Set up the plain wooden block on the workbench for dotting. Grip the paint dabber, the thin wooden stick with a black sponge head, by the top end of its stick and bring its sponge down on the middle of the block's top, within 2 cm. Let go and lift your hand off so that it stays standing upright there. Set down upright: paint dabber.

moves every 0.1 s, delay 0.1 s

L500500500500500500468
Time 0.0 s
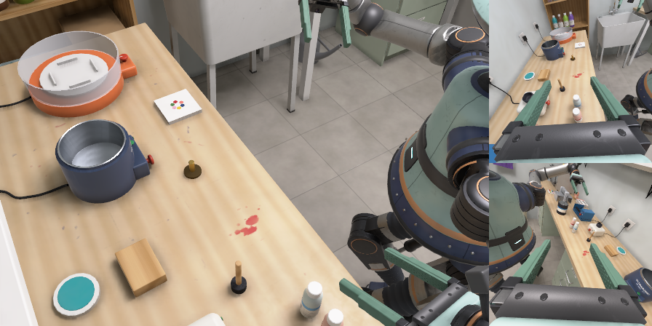C549 R542639462504534406404477488080e583673537 L541643331443539572580509559080e635655303

L495502503499499498500
L487504508497496496500
L478508513495494493500
L471511517494492491500
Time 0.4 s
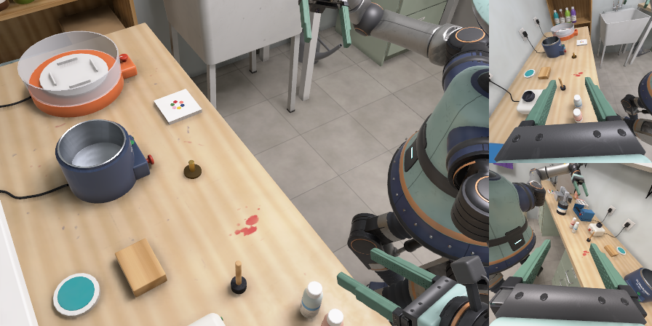C549 R542639462504534406404476488080e583673537 L538645334442544569578507562053e634653303

L467513520493490489500
L465515521493489488500
L464517521493489488500
L465519520492489488500
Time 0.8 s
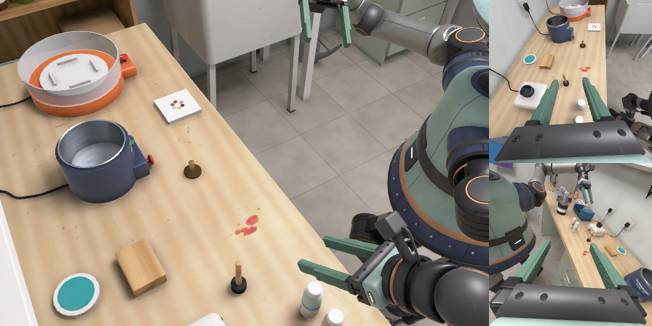C549 R542639462504534406404476488080e583673537 L523651342442561555569501572048e625641302

L465521520492489488500e461465506
L467522519493489489500e456473507
L469524517493489489500e452486505
L472526514493490489500e452494505
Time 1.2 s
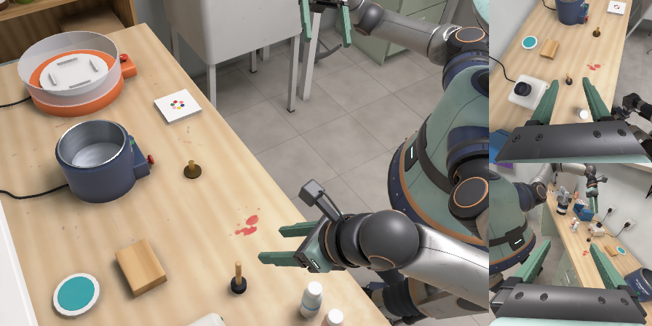C549 R542639462504534406404476488080e583673537 L510659350447575540559499581048e607628303

L476527511493490490500e457492509
L481529508494490490500
L486530506494491491500
L490525504495494493500
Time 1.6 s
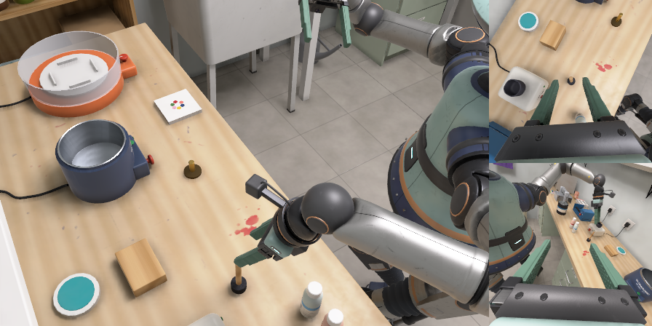C549 R542639462504534406404476488080e583673537 L498672356457587523545499590048e588623307

L495518502497496495500
L498509501
hold
hold
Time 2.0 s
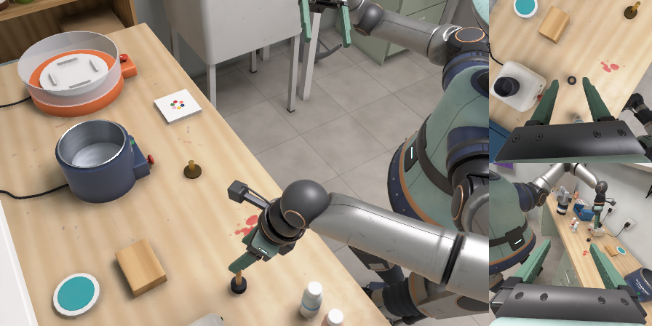C549 R542639462504534406404477488080e583673537 L496679357461591517540500592048e582618313

hold
L498509500500500501500
L496519502
L495527503501500502500
L495529503501500503500
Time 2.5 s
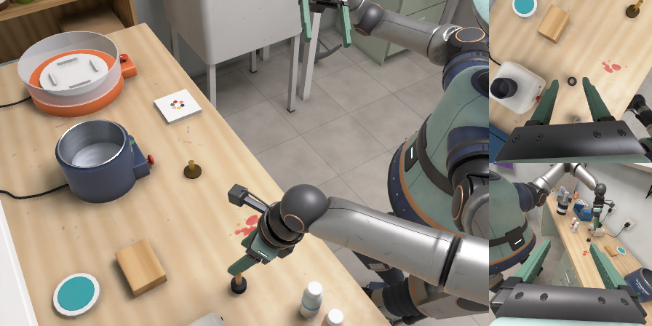C549 R542639462504534406404476488080e583673537 L495683357460590517540500592048e580619313

L495526502
L495522503501500502500
L496517502
L498511501
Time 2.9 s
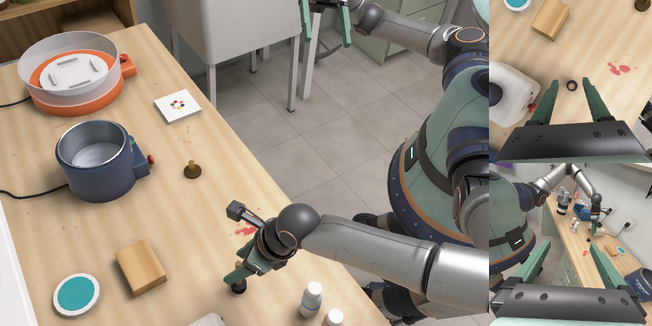C549 R542639462504534406404477488080e583673537 L493694358458589518540500592048e577621312

L499505500
hold
L500500500
hold
L500500500500500500460
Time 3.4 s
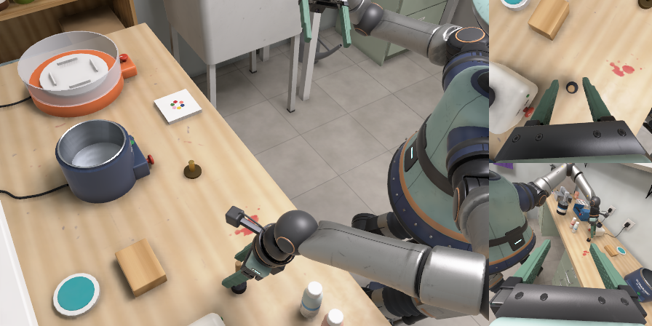C549 R542639462504534406404476488080e583673537 L492697359457588519540500592048e576622312

L500500500500500500460
L500500500500500500460
L500500500500500500462
hold
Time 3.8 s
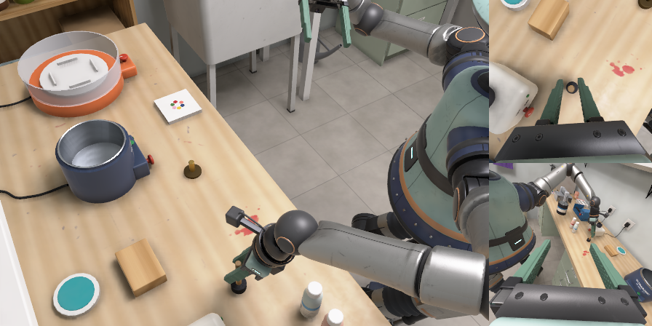C549 R542639462504534406404477488080e583673537 L492697359457588519540500592024e576622312

hold
hold
hold
L500498500
L498490501
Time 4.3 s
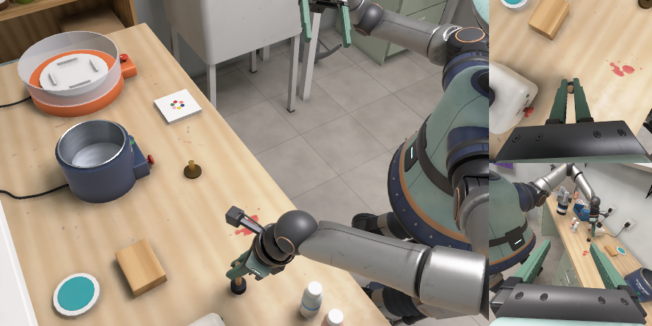C549 R542639462504534406404477488080e583673537 L492697359457588519540500592011e576622312

L494481501
L485474501500496500500
L474471502500492500500
L464474504500490500500
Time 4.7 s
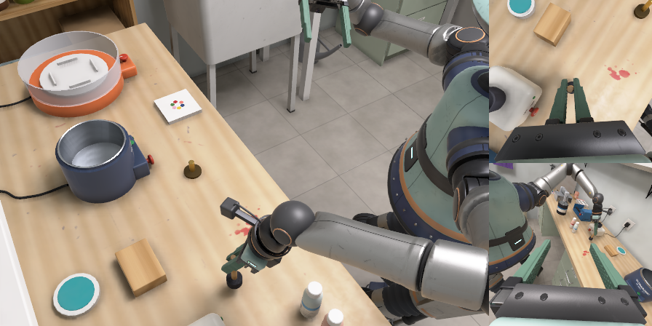C549 R542639462504534406404476488080e583673537 L490691359457588518539500592010e575620314

L457478504500488501500
L453483505499488501500e467495531
L451487506499488501500e463507528
L450492505500487501500e460517527
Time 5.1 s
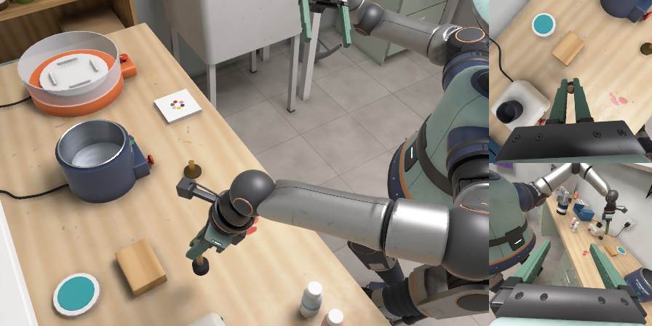C549 R542639462504534406404476488080e583672537 L471680361454588510522500597010e563615326

L450497504500487501500e462520531
L454502504500488501500e465519536
L461506504500490501500e469523532
L471510502499493501500e476527520
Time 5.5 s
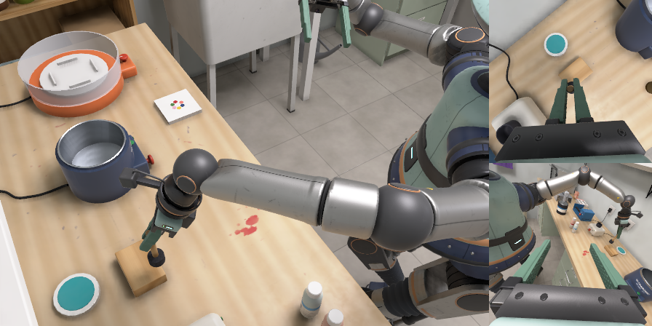C549 R542639462504534406404476488080e583673537 L450679364454589502504500600010e546623340

L482513500e484524509
L491509499500499501500e493513502
Le498504499
hold
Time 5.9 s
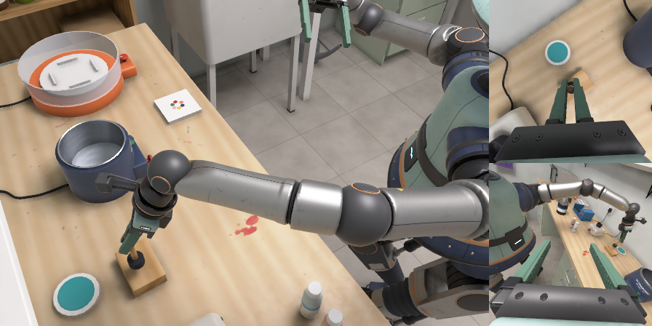C549 R542639462504534406404477488080e583673537 L441683366453588499498500600010e538632346

hold
L500503503
L500506506
L501510507
